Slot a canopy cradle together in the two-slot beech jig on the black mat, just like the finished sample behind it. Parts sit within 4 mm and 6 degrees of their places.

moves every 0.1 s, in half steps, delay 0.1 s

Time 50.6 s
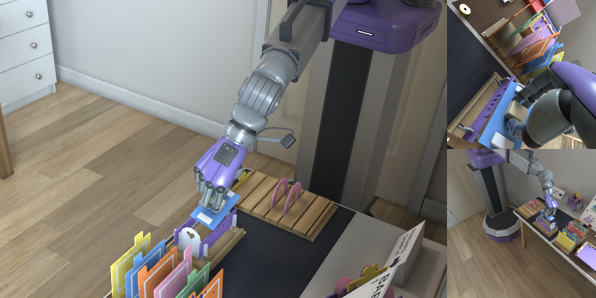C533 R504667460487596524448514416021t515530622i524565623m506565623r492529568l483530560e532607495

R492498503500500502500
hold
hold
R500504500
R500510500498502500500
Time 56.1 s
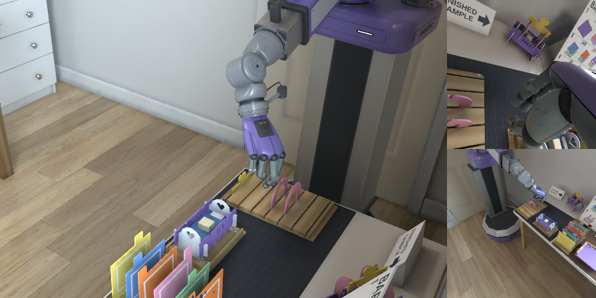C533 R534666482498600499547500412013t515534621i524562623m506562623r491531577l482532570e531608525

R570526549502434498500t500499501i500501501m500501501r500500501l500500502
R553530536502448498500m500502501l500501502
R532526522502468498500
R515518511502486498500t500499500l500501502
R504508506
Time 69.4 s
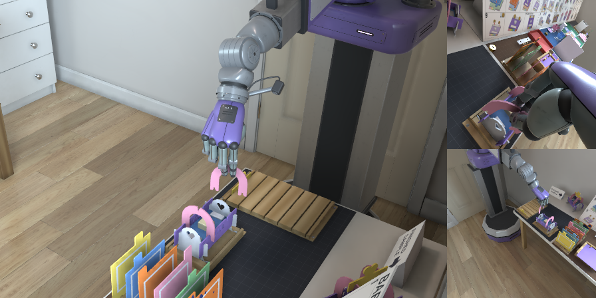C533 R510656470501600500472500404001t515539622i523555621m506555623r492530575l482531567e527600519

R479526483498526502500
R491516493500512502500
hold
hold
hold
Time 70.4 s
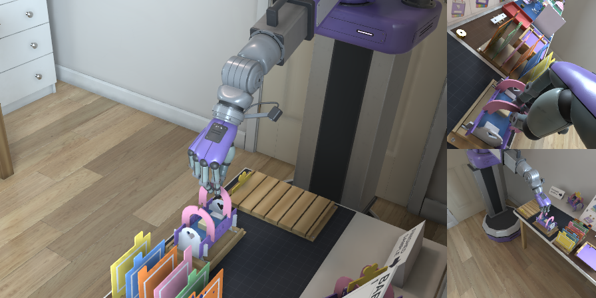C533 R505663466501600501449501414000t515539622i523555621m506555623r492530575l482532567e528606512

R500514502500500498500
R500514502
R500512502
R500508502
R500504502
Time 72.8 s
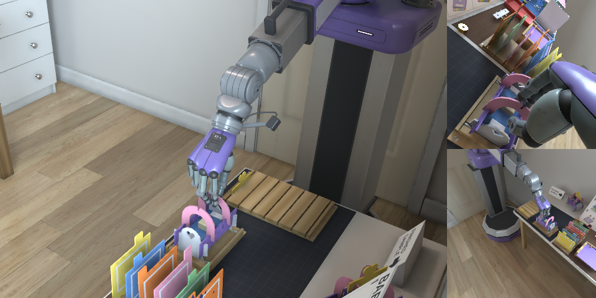C533 R505668466501600501449502414016t515532622i523562623m506563623r491531578l482532570e527610512

R500458504500498500500
R501442510500492500500i500501500m500499500
R508448524500478500500t500501500r500500499
R515466541500462500500i500501500r500499498l501500499
R520488559500444500500i500499500r500500499l500500501
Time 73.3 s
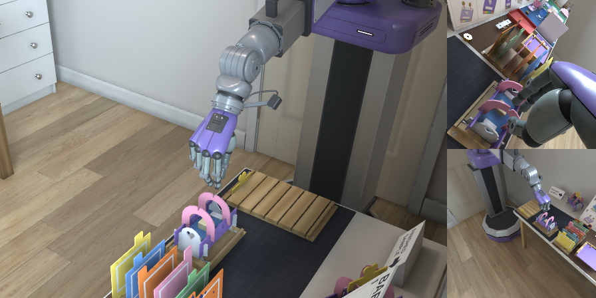C533 R506658469501600501459502409016t515532622i523563623m506562623r491531578l482532570e527602515

R523496573500430500500i500501500l501500500
R525498576498424500500r500500498l501500500
R527500578498422498500t500501500l501500499
R530516580500420498500
R530534580500420498500r500499498l500500499
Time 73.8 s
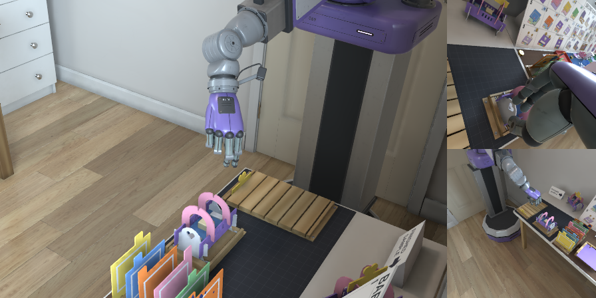C533 R512657487499600500519501402015t515533622i523564623m506562623r491531577l482532569e520600531

R528554580500420498500
R528570580502420498500
R523576573502428498500l501500500
R520574561502438498500
R515556543502458498500r500500499
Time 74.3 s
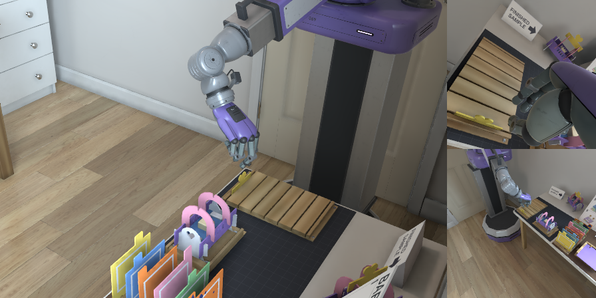C533 R519673506499600499575500434015t515534622i523564623m506562623r492531576l482532568e513612538

R508536526502476500500
R503516512502490500500
hold
hold
R500500502
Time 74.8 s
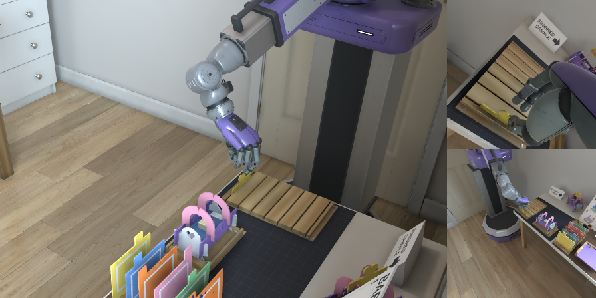C533 R521679510500600500585500447015t515534622i523564623m506562623r492531576l482532568e512619538

hold
R500504502t500503499i500498500m500498499
R500514502t501508497i500496499m500496498r500499496l501500498
R500524502t500501500i500500501m500498500r500501502l500501503
R500530502t499501501i500498500m500497501
R500526500t499499502
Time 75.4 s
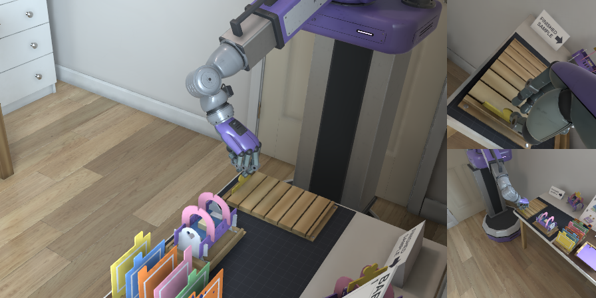C533 R521683510500600500585500447008t516538620i523562623m506559622r492531576l482532568e512621538

R500518500t500502501i500496499m500496500
R500508502t500503501m500495500
R500502502t500504500m500495500
Rt500504500m500496500
Rt500500499i500501501m500500499
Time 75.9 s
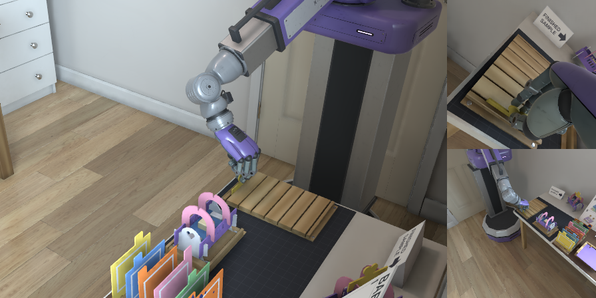C533 R521686510500600500585500447003t515539622i523559622m506554623r492532578l482532570e512625538

hold
Rm500500499
Ri500498500
Ri500496499
Rt500499500i500496499
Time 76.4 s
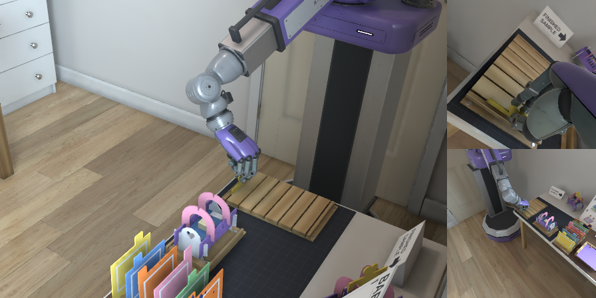C533 R521686510500600500585500447004t515538622i523559622m506555623r492532578l482532570e512625538

Ri500496499
hold
Ri500497499
Rt500502500i500501500
Rt501507498i499498500m500497499r500499498l501500499
Rt502513495i499495499m499493497r500499496l501499496
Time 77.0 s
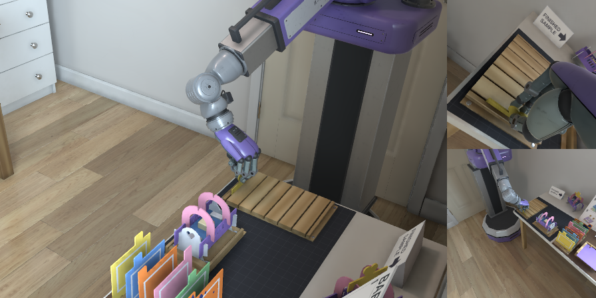C533 R521686510500600500585500447002t515538622i524554621m506555623r492532578l482532570e512625538

Rt502518492i498492497m499490495
Rr500499496l502499496
Ri498492497m500490495r500499496l502500496
Rr500499496l501500496
Rr500499496l501499496
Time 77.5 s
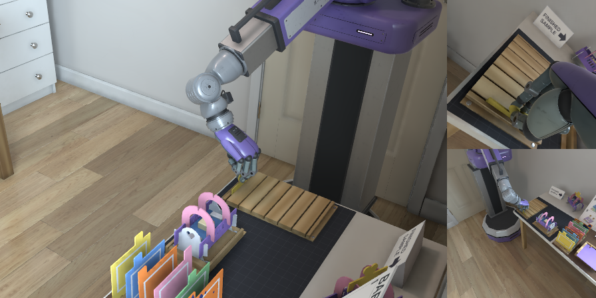C533 R521686510500600500585500447000t515541621i523553621m506553622r492530574l483531565e512625538

Rr500499496l500499496
R500494502t501513495i499495498m498493497r500499496l500500496
R500486502t501509497i500497499m498495498r500499496
R498468500t500506498i500498500m498496499r500499496l500500498
R498442496t500504499i500499500m499497499r500500496
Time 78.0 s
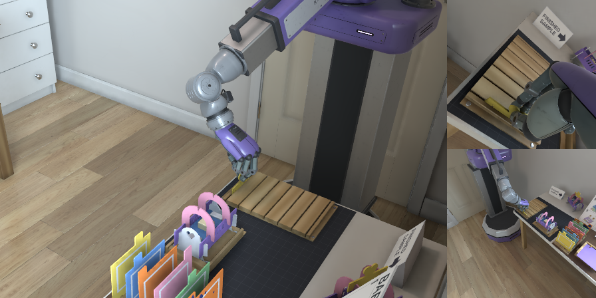C533 R521685510500600500585500447000t515540621i523554621m507553623r492529568l483531558e512624538

R495422486500498500500t500503499m500498499r500501498l501500502
R488410467t500502499i500499500r500501500l501500504
R478410445500498500500t500502499r499501503l500501505
R471410428500498500500t500501499m500499499r499501503l500501505
R466416416500498502500r499500503l500501505
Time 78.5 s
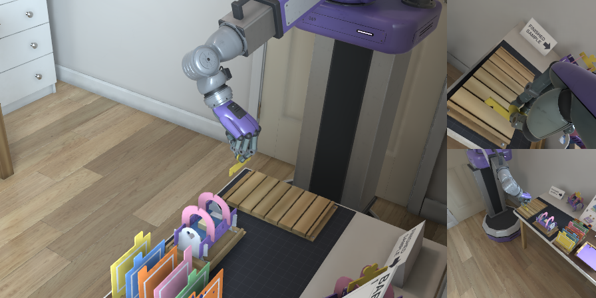C533 R519666504499600500585501448000t515539622i523554621m507553623r492529568l483531560e510609532

R464436412500498502500r500500503l500500505
R464458410t500501500r500500502
R466480410498498502500r500500501l500500503
R464492410498496502500i500501500m500499500r500500501l500501503
R466498412
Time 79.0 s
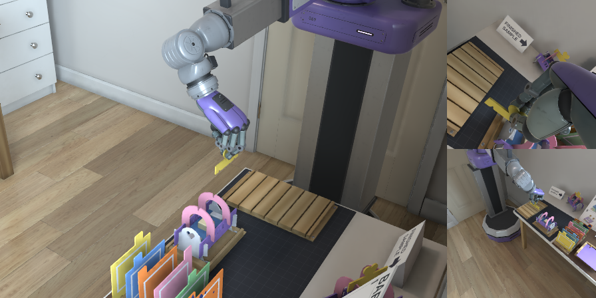C533 R510652482498600501586502450001t515538622i524554621m507554622r492530573l482531565e501597511

R466500418498498502500
R471504428i500499500
R478506445498498502500
R488508467
R493506486
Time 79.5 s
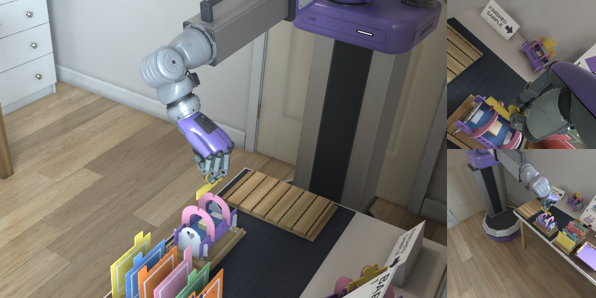C533 R502653462497600501587503452001t515538622i524555621m507554623r492530574l482532567e493598491

Rr500501500
hold
Rl501500501
R500498502
hold
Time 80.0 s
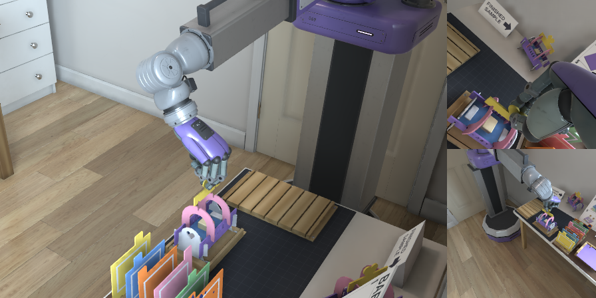C533 R501654460496600500588503452001t515538622i524555621m507554623r492531575l482532567e492599490

R500498502490500505500l500500501
R500498502481500509500
R502500502480500507500
R502500502
R502504506488500507500
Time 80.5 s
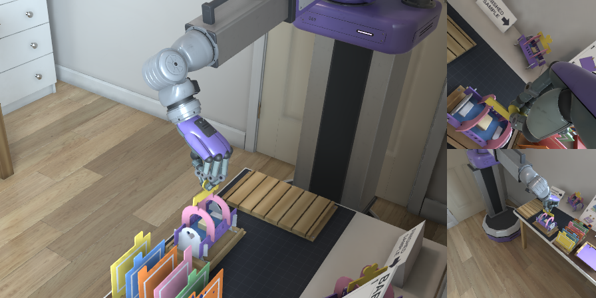C533 R501655459492599490587502452001t515538622i524555621m507554623r492531575l482531568e494599494

R505510510483500511500
R505512510485500509500
R502512506492500505500
R500510502
R500508502
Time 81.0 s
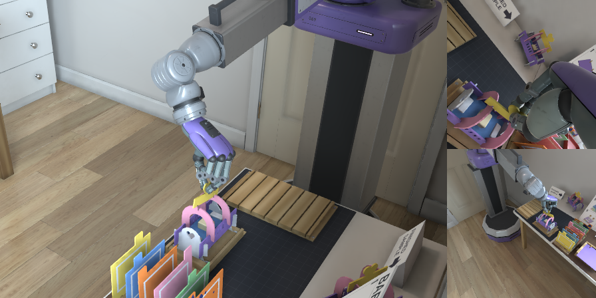C533 R501658460486597481587503451001t515538622i524555621m507554623r492531575l482531568e498602499

R502502504
R502500506
R505498508
R505498508
R502498506502500498500
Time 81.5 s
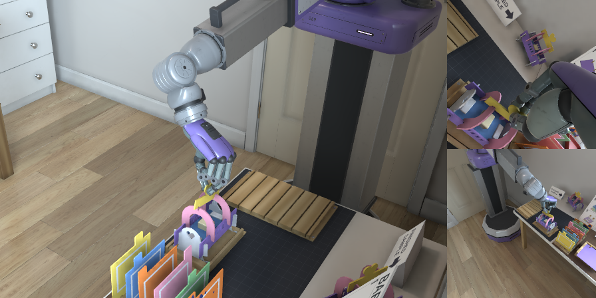C533 R502659461486597481587503451001t515538622i524555621m507554623r492531575l482531568e498603500

R500500502506500496500
R496502498512500493500
R496502496515500491500
R496502494515500491500
R496502494515500489500
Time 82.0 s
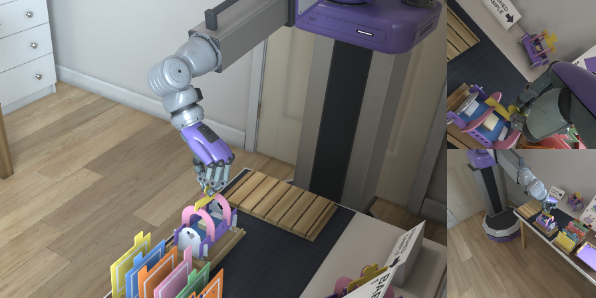C533 R502659461491599489587502451001t515538622i524555621m507554623r492531575l482531568e496603497

R496502494515500491500
R496504496513500491500
R498504498
R498504500504500498500
R500502502
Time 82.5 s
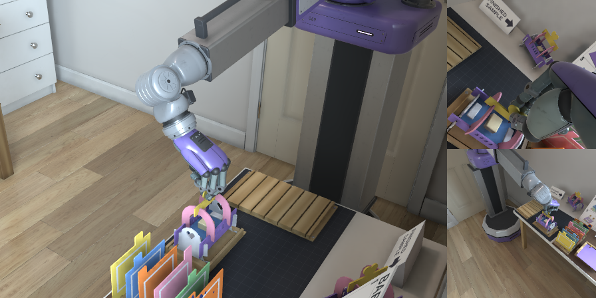C533 R501661460498600499588501452001t515538622i524555621m507554623r492531575l482531568e491605490

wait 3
R500498502t500501500
R500496502t500501500m500499500
Rt500499500i500501500m500501500
hold
Rt500498500i500502501m500502500
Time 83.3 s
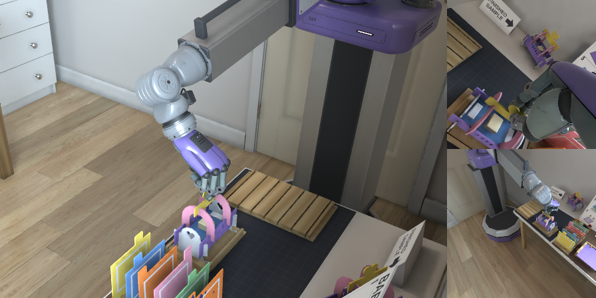C533 R501661460498600500588502452002t515538622i524555621m507554623r492531575l482531568e491605489

Rm500502500
Rt500495500i500505501m500506500r500500501l500500501
Rt500495500i500506501m500508500r500500502l500501502
Rt500497500m500506500
Rl500501502
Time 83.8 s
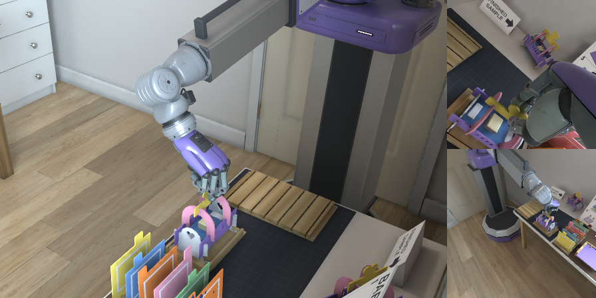C533 R501661460498600500588502452013t515533622i524561623m507561623r492531577l482532569e491605489

R498496502i500501500
R498488502i500501500r500500501
R500476504
R496454506
R489438511t500499500i500501500m500501500
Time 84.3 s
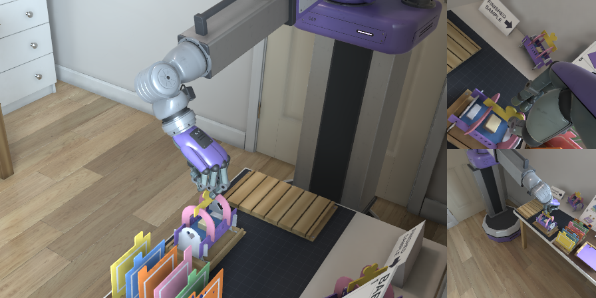C533 R501658460498600500588502452015t515532622i524563623m507563623r492531578l482532570e491603489

R472444526t500495500i500505500m500505500
R455464541t500492500i500508500m500508500
R443482550t500489500i500510500m500510500
R441492548t500491500i500509500m500509500
R456498537
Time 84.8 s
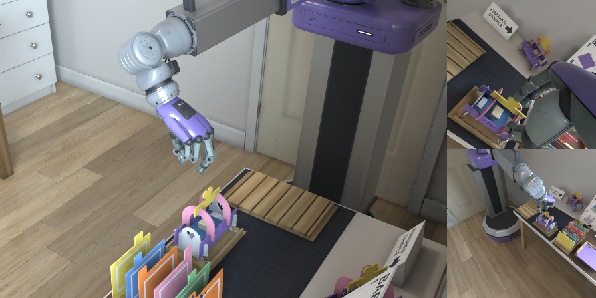C533 R491648468498600500587501452034t515523622i524572623m507572623r492531578l482532570e484594496

R477500522
R491500511
hold
hold
hold
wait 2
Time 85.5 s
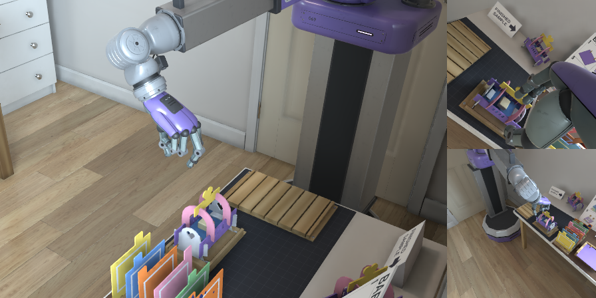C533 R486648472498600500588502452042t515520622i524576623m507576623r492531578l482532570e479594500

R502496502
hold
hold
hold
hold
hold
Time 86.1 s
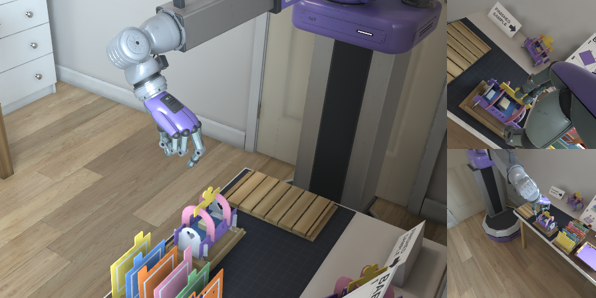C533 R487648472498600500588502452042t515520622i524576623m507576623r492531578l482532570e479594500

hold
hold
hold
hold
hold
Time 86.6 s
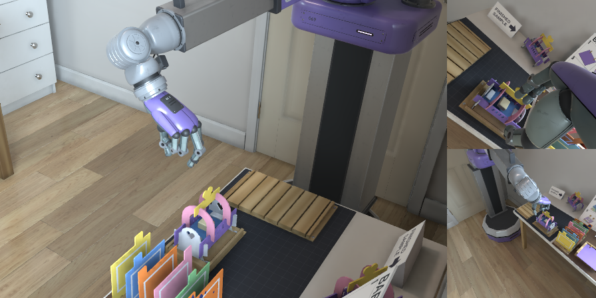C533 R487648472498600500588502452042t515520622i524576623m507576623r492531578l482532570e479594500

done
